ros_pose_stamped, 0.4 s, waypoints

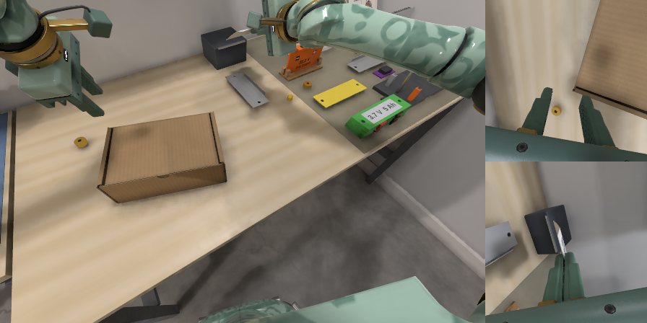R 745 -171 177, 88 29 -39, 37 12 92, 0. L 572 183 158, 34 1 -94, -94 -1 -34, 36. Base. Camera 210 -17 409, 55 -12 -83, -22 -98 0
right_pose: {position: {x: 0.7448, y: -0.1713, z: 0.1768}, orientation: {x: 0.490, y: 0.674, z: 0.448, w: 0.324}}
right_gripper: {position: 0.0000}
left_pose: {position: {x: 0.5721, y: 0.1830, z: 0.1575}, orientation: {x: -0.702, y: 0.691, z: -0.121, w: 0.123}}
left_gripper: {position: 0.0360}
base: {forward: 0.0000, left: 0.0000, turn_left: 0.000}

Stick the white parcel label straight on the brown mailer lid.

right_pose: {position: {x: 0.7413, y: -0.1706, z: 0.1801}, orientation: {x: 0.489, y: 0.673, z: 0.449, w: 0.326}}
left_pose: {position: {x: 0.5685, y: 0.1836, z: 0.1600}, orientation: {x: -0.701, y: 0.691, z: -0.123, w: 0.125}}
base: {forward: -0.0872, left: 0.0222, turn_left: -0.007}
